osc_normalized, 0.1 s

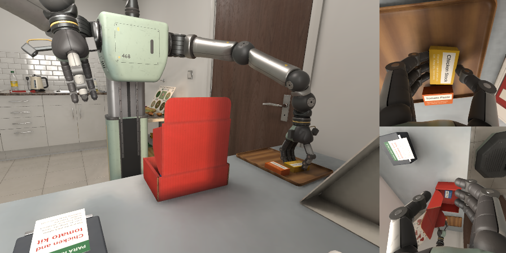R 503 -254 1104, 22 16 -96, -97 8 -21, 45, tips 0 -32 144, 23 31 146, 0 31 146, -23 31 146. L 666 442 849, 6 -1 -100, 98 -19 6, 46, tips 0 32 144, 23 -31 146, 0 -31 146, -23 -31 146. Base. Camera 1074 -290 1146, -83 50 -22, 51 86 3

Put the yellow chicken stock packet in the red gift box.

[0.000, 0.000, 0.000, 0.000, 0.000, 0.000, 0.27, 0.000, 0.000, 0.000, 0.000, 0.000, 0.000, 0.000, 0.000, 0.000, 0.000, 0.000, 0.000, 0.000, -0.006, 0.076, 0.000, 0.000, 0.000, 0.50, 0.000, 0.000, 0.000, 0.000, 0.000, 0.000, 0.000, 0.000, 0.000, 0.000, 0.000, 0.000, 0.000, 0.000, 0.000]
